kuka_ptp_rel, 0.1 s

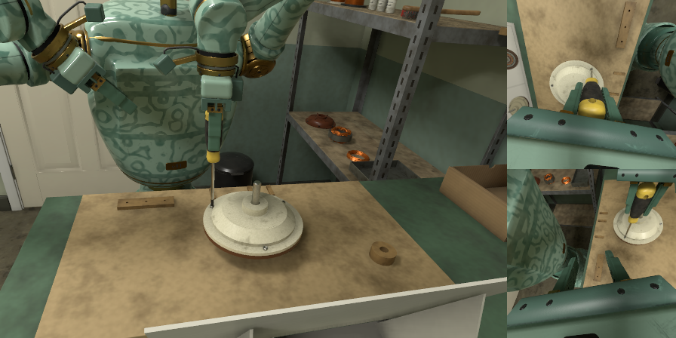R joints 93 65 -51 132 -78 90 -54, 350 -140 254, -11 69 -71, 99 16 0, 50. L joints 149 5 -121 93 162 -83 162, 460 -1 212, 0 0 -100, -95 30 0, 33. Torso joints 227. Base. Camera 997 -196 471, -77 41 -48, 42 90 9

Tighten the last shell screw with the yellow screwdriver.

R: PTP_REL {A1 -0.02, A2 0.00, A3 -0.03, A4 -0.06, A5 -0.01, A6 0.02, A7 -0.07}
L: PTP_REL {A1 -1.36, A2 0.73, A3 1.41, A4 0.02, A5 -1.35, A6 -0.92, A7 -3.95}
L: GRIP(23.1)
